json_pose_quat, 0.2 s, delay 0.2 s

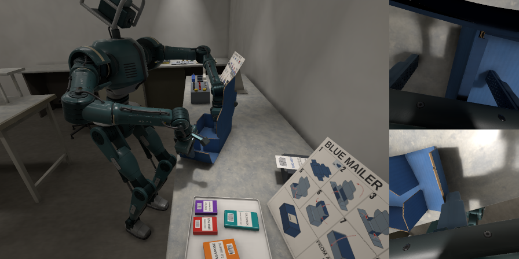R 502 -234 69, -1 38 -92, 2 -92 -38, 0. L 513 129 14, 8 -2 -100, 1 -100 2, 109. Base. Camera 793 -857 551, -36 81 -47, 92 39 -4
{"right": {"position": [0.502, -0.234, 0.069], "rotation": [0.195, -0.981, -0.010, 0.001], "gripper": 0.000}, "left": {"position": [0.513, 0.129, 0.014], "rotation": [0.009, 0.999, 0.003, 0.040], "gripper": 0.109}, "base": [0.000, 0.000, 0.000]}

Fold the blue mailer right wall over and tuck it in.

{"right": {"position": [0.502, -0.222, 0.038], "rotation": [0.339, -0.941, -0.007, 0.006]}, "left": {"position": [0.512, 0.129, 0.007], "rotation": [-0.002, 0.999, 0.004, 0.040], "gripper": 0.110}}
